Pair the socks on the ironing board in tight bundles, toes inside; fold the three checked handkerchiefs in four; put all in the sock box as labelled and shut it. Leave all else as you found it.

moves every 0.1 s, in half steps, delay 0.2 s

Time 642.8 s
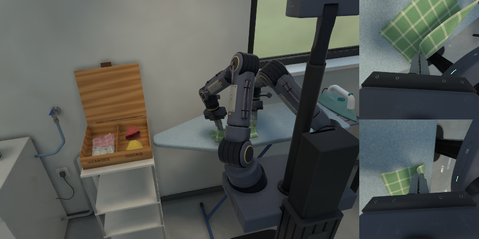C532 R587702546500591459522460411002e588608500 L539699534528596493583473452002e554592486

R492518527492500499500 L494520531487486511500
R494518527492500499500 L492520529489486509500
R494518527492498499500 L492520529489486509500
R492518527492498499500 L492520529489488509500
R492516523494500498500 L496518528489488509500
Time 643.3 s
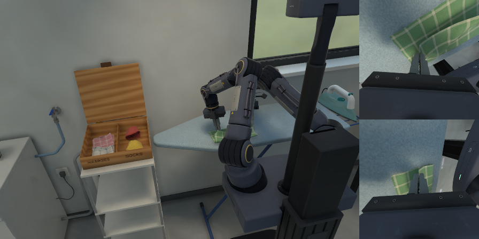C532 R585707555502587450522451416002e588621514 L537706543519596482592476470002e562604500

R494514521494500498500 L496516524487488509500
R495510518494500498500 L496514520489488509500
R497510514 L495512516492492507500
R497508510498500500500 L497510512
R497506508 L497508510
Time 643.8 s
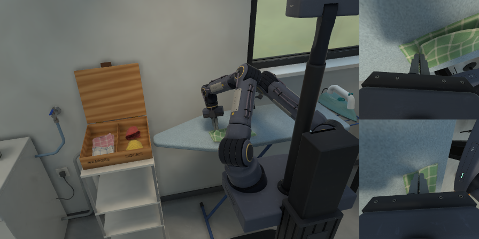C532 R583711560504584446521446419002e589629521 L535710550514595473596481481002e564614508

R497504508 L499508510
R498502506 L499506508
R500502502 L498502504
hold
L500500500
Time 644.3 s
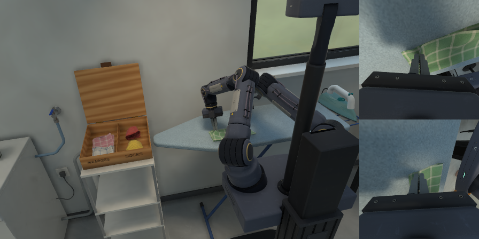C532 R583713563504584445521446419002e589632523 L535712553514595473596481481002e563617511

hold
hold
R498500496 L494500494
R493502492 L487502493
R491504493 L488504495
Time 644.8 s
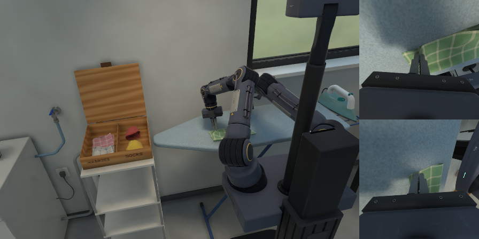C532 R582713563504584445521446419002e589632523 L534713553514595473596481481002e562617511

R496504494 L492506497
R498504496 L496506496
R500504496 L500506498
L502504498
R502502498500500500520 L500504498502500500521
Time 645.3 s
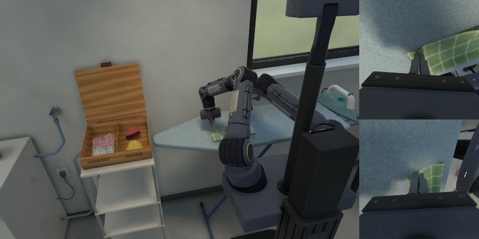C532 R581714562504584445521446419002e588633523 L532714552514595473596481481002e561617512

hold
R502498500 L498500498
R500494500 L494500500
R500500502 L492500501
R500500502 L492500501
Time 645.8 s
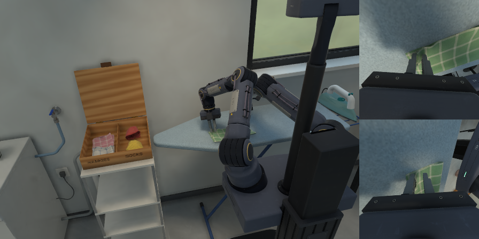C532 R581714561504583445521445419021e588633523 L532715552514596474596481481020e561617512

R500498502 L492498499
R502496500 L494498498
L496498498
hold
R500498498
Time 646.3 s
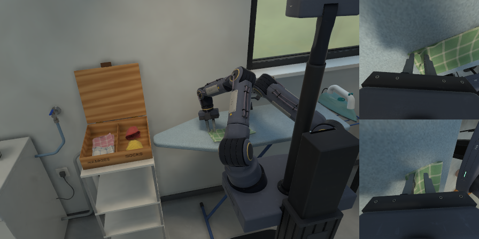C532 R581713562504583445521446419022e589633523 L529715553514596474596481481023e559618512

R498498502502500502500 L498498498
R498498506506500502500 L494498496
R497500512508500501500 L490498495
R495500518508500501500 L485498493
R496500522506500502500 L481498493
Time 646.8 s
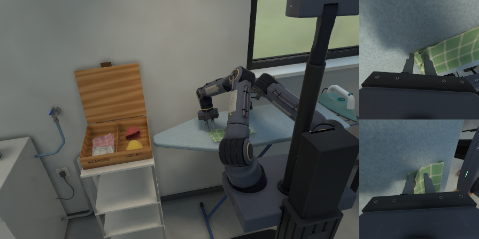C532 R580713564503585448522449417022e589632522 L528715552514596474596481481023e559618513

R494500525508500503500 L479500494
R494500523508500503500 L479500494
R496498520508500501500 L481498493
R497500514508500501500 L483498493
R497498510508500503500 L485496493
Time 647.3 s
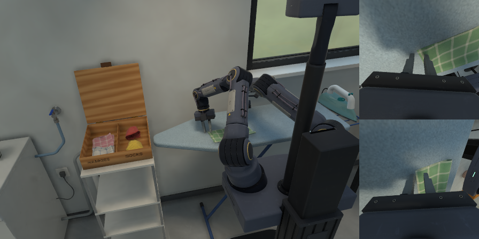C532 R579713570502589454523455414022e590634524 L523715551514596474596481481023e556618513

R500486502514498503500 L488486495e498502502
R500472500520498504500 L490474495
R500462496524498504500 L496464494
R502458498522498504500 L496462496500502500513
R506464498516500503500 L500468498502512500500
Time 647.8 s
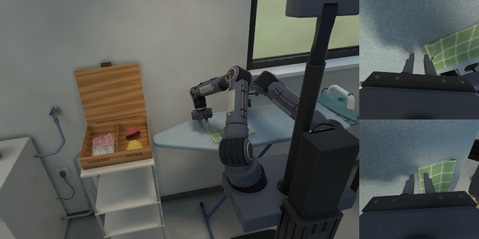C532 R578709572499594467525469408022e588625518 L519710550514596474596481481023e555616512

R510470497510502501500 L502474498506526500500
R516474495508504501500 L504478496508532497500
R521474492506504502500 L506480496508534497500
R529476492506504502500 L508480495508534497500
R535478491506504502500 L510482495508532497500
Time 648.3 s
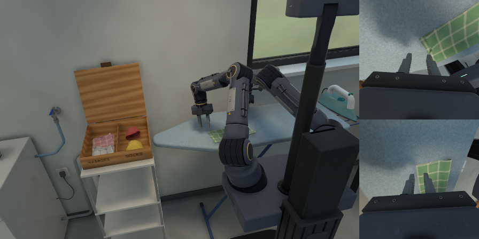C532 R581701571496597477524479405022e589616511 L519704549510597476590481460036e555610507

R541476489506504502500e521466482 L510480493508532497500
R545478486506504502500 L509482491508532499500
R549478486506504502500 L511482493508534499500
R551480486506504502500 L511484493508534497500
R555480486508504501500 L513486493508532497500
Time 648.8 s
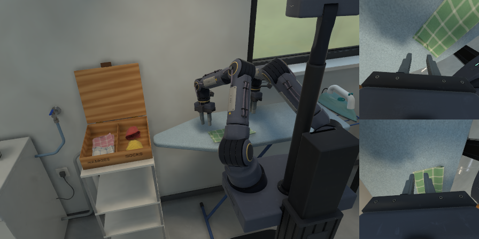C532 R592695568494598483520485403022e594607506 L522699548505598481573483434036e556604501

R557482484508504501500 L513486491508532497500
R557482484506504502500 L513486491506532498500
R557484486506504502500 L513488493508532497500
R555484486506504502500 L516490495508532499500
R555484484506504502500 L513490493508534499500
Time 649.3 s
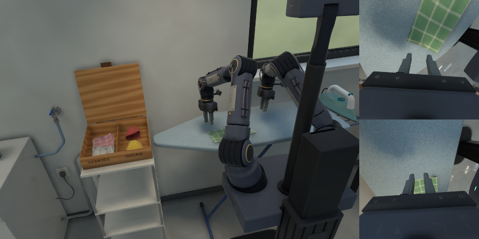C532 R607691565492599490517491402022e600599501 L525696547503599487549487414036e555598494

R553486484506504500500 L513492493508534497500
R551486484506504500500 L513494493508532497500e497488482
R547488486506504502500 L514494495508532497500
R545488486506504502500 L514496495506532498506
R543488487504504500500 L514498495504534498500
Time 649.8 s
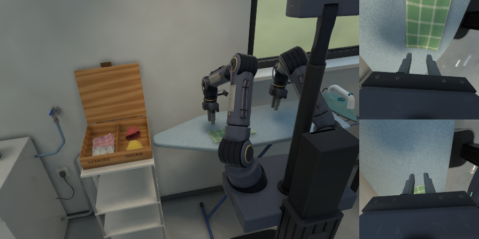C532 R620687561490599496513497401022e607594496 L529694546501600493521493402036e554593488

R539488487502504500500e508494497 L514500495504534500500
R537490489500504500500e498502502 L514498497502534500500
R535490489500504498500e500502502 L516498497502532500500
R537490487500504498500e508498501 L516498497502534500500
R537490487500504500500 L516498497502534498500
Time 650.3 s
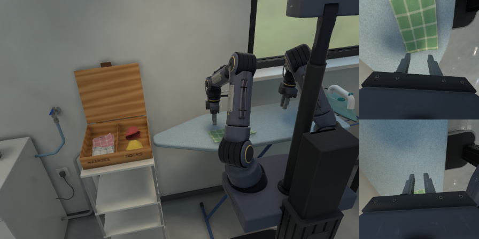C532 R631685559490599498509499400022e610592495 L533694545500600496489496401042e552591485

R537490487500504500500 L516498497500534498500
R537490489500504498500e502502506 L518500499500534500500
R535490487498504498500e489508509 L518500499502532500500
R535492487498506500500e495506508 L518498499502534500500
R535492487500504500500 L518498499502534500500
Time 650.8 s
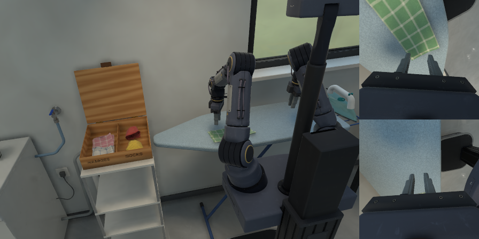C532 R641682556491600498506498400022e611591495 L537694545500600497459497409042e550590484

R537492487500504500500 L522498498502534500500
R535492487500504500500 L522498498502534498500
R533492489500504498500 L520498498500534498500
R533492489500504498500e499504510 L520500498500534500500
R533494489500504500500e491510517 L522500498502534500500
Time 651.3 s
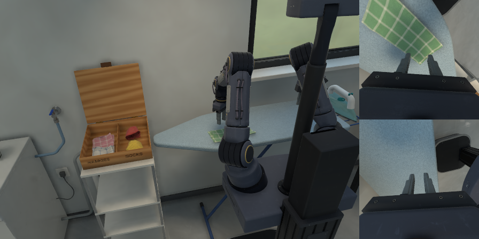C532 R650681553491600498502498400022e615590495 L543694545500600498432498426042e549589483

R533494487500506500500e497508514 L522498498502534500500
R533494487 L522498500502534500500
R531494488500504498500 L524498500502534500500
R531496490500504498500 L522500500502534498500
R531498488500504500500 L522500500500532498500
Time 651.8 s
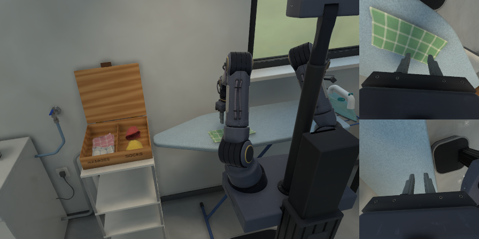C532 R658680551491600498498498400022e615591498 L548694545499600499414499449042e548589482

R529498488500504500500 L522498500500530500500
R517498493 L514498499502520500500
R506498496
hold
L500498498500500500500
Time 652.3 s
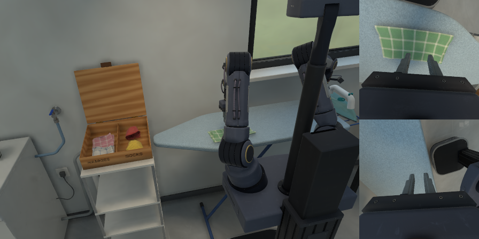C532 R665679549491600498495498400022e618591499 L553694546500600500404500471042e547589482

hold
hold
R498498498
hold
R498498498
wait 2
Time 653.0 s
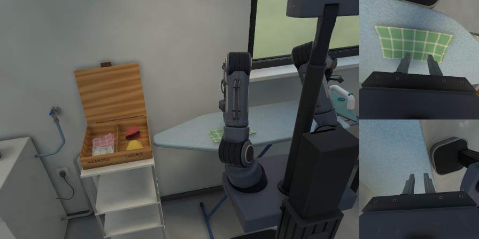C532 R665679549491600498495498400022e618591499 L553694546500600500404500471042e547589482

L522510504500502500494
L545520509
L555522512500502502500
L555522510500502502500
L553522510500504502500
L553522510
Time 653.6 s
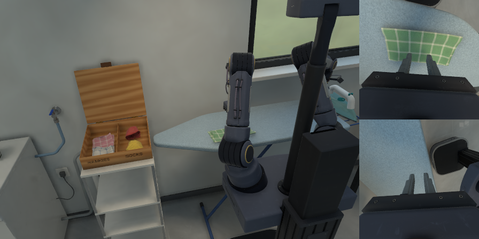C532 R665679549491600498495498400022e618591499 L562698548499600500404499472036e554592487

L553522512500502500500
L553522510500502500500e544524519
L555522510500504502500e543526517
L553520510e537526517
L531512506e519516513
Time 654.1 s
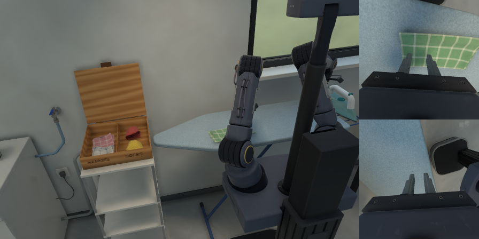C532 R665679549491600498495498400022e618591499 L576704551498600499403498475036e565598492

Le506506506
hold
hold
hold
hold
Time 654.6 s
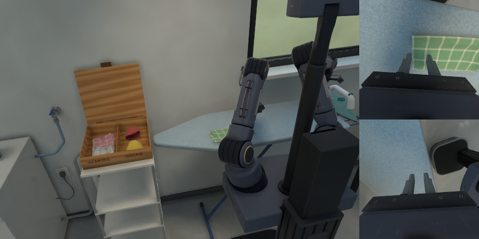C532 R665679549491600498495498400022e618591499 L582707553497600499403497476036e567600493

L496498498
hold
L496500498
hold
hold
hold
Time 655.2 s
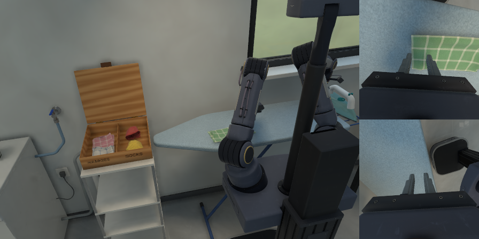C532 R665679549491600498495498400022e618591499 L582707553497600500403497476036e567600493

L502510504500498500500
L505524508500496498500
L507532510500496498500
L507530508500496498500
L504516504
hold
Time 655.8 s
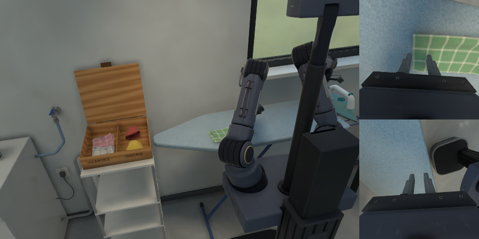C532 R665679549491600498495498400022e618591499 L583712555498600499404498473036e569604497

hold
hold
hold
L500502498
L500506498
L498508498
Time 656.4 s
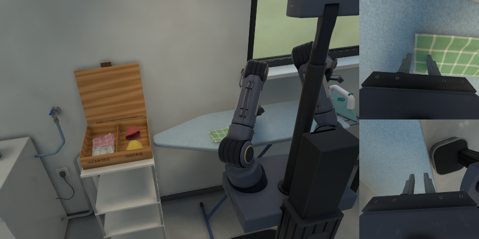C532 R665679549491600498495498400022e618591499 L583714555498600499404498473036e569605497

L498508496
L498510496500500502500
L500510498
L500508500
L498508498
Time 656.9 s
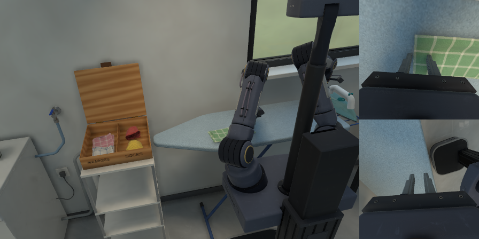C532 R665679549491600498495498400022e618591499 L583716555497600499404497473036e570606498

L498498498
hold
hold
hold
hold
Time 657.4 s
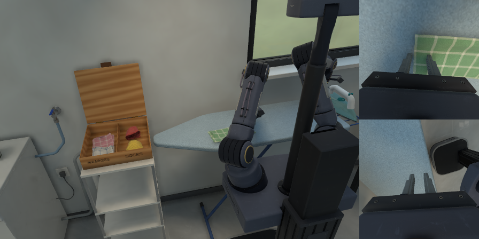C532 R665679549491600498495498400022e618591499 L583717555497600499404497473036e570606498

hold
L500500498
L500502498
L500506498
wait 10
L498508496502500498497
hold
L498508496500500500493
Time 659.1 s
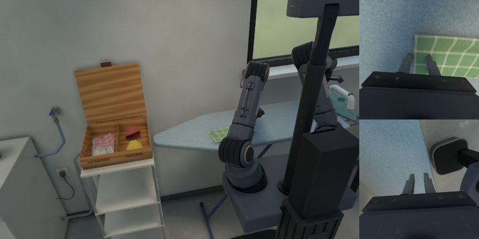C532 R665679549491600498495498400022e618591499 L583717555497600500404498473036e570606498

L496508496
L494508496500500500490
L496508496500500498500
L498508496500500498495
L496508496
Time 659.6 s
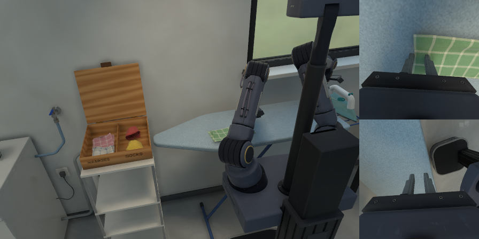C532 R665679549491600498495498400022e618591499 L582717555497600500404497473026e570606498

L496508494500500498496
L494508494
L492510495500500500495
L489510493
L489510493498500500494
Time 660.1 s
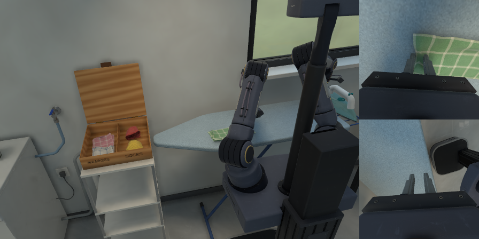C532 R665679549491600498495498400022e618591499 L582717555498600500404498473017e569606498

L489510493
L489510493498500502494
L487510493500500502494
L489510493500500500495
L487510491
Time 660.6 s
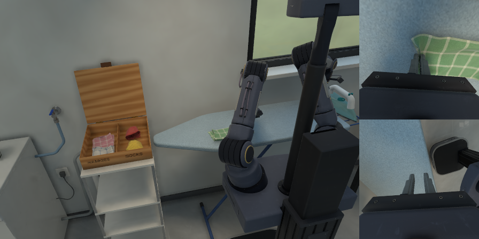C532 R665679549491600498495498400022e618591499 L581717555498600500404498473003e568605498

L487510491
hold
hold
hold
hold
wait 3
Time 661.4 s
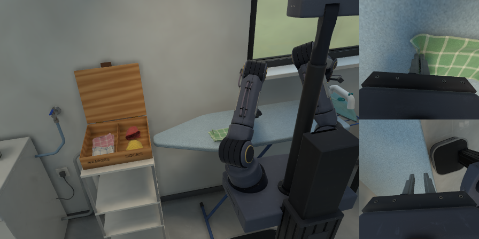C532 R665679549491600498495498400022e618591499 L580717554499600501404499473002e567605498

L489504493496498502500
L489498493496498504500
L492490495
L492482495498500504500
L488478495
L486476495498500502500
L479474494498502502500
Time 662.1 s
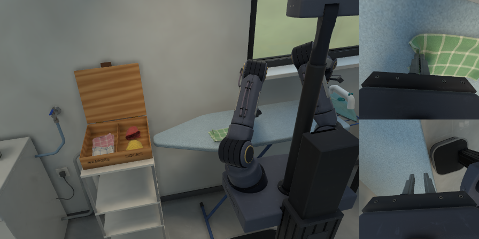C532 R665679549491600498495498400022e618591499 L578714554496600498404495472002e567603497

L477476492
L483484493
hold
L498498498500500502500
hold
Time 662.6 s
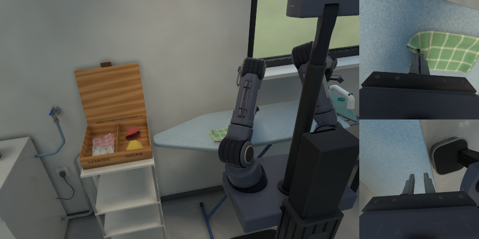C532 R665679549491600498495498400022e618591499 L574709553495600498404494473002e565601495

hold
L490486495500500498500
L481474493502500498500
L475468492502500498500
L475472492502502498500
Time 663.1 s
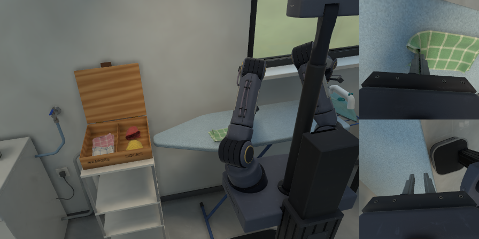C532 R665679549491600498495498400022e618591499 L573708552494600497404494473002e564600494

L475476492
L477480492502500496500
L475482492502500494500
L475484492501500492500
L475486492503502490500
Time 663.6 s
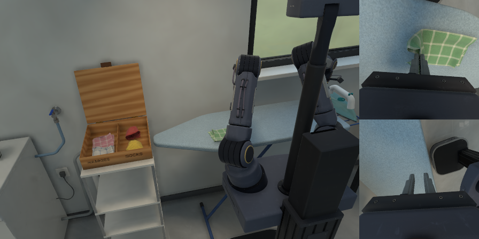C532 R665679549491600498495498400022e618591499 L567701551497600499404497474002e556594489

L475488490503502490500
L475490490503500488500
L477492492503500490500
L486496495
L496498496500500498500
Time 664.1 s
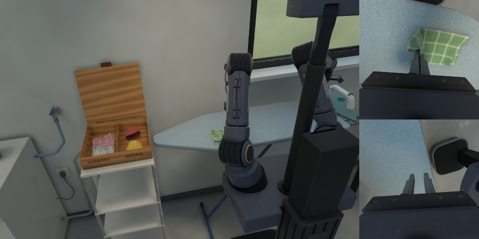C532 R665679549491600498495498400022e618591499 L561698549506600501404506474002e548591486

hold
L500498498
hold
hold
L496502496502500494500
L492506497503502488500
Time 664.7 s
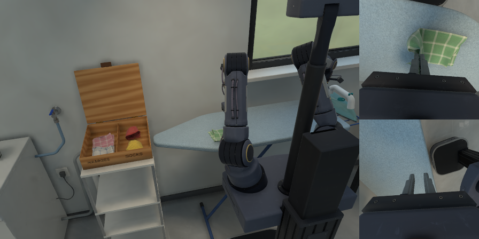C532 R665679549491600498495498400022e618591499 L559698548508600502404509475002e546591486

L488508497505502486500
L488508495505502486500
L485510493505500486500
L483510493503500486500
L481512493505500484500
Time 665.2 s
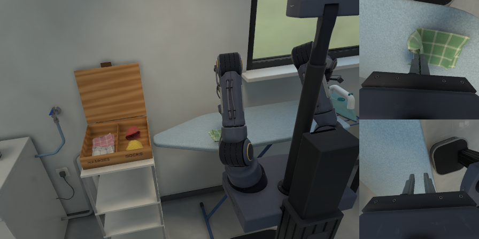C532 R665679549491600498495498400022e618591499 L556700548520598505405521476002e537591486

L479512494505502482500
L473516492504502480500
L473516490504500480500
L473516490506500479500
L473516490507500481500
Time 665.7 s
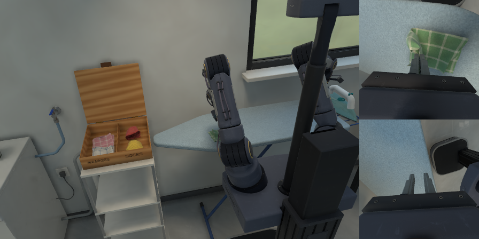C532 R664679549491600498495498400022e618591499 L550704546536593509410537478002e525593487

L475516492505500484500
L477514492503502486500
L479514492503502486500
L479512494503500488500
L481512493503500488500
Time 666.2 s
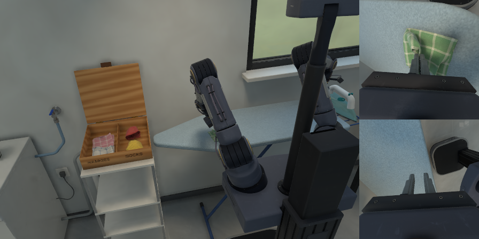C532 R664679549491600498495498400022e618591499 L544708545549587512416550481002e515597487

L485510493503502488500
L485508493
L488506495500500496500
L490504495500500498500
L492504495502500498500
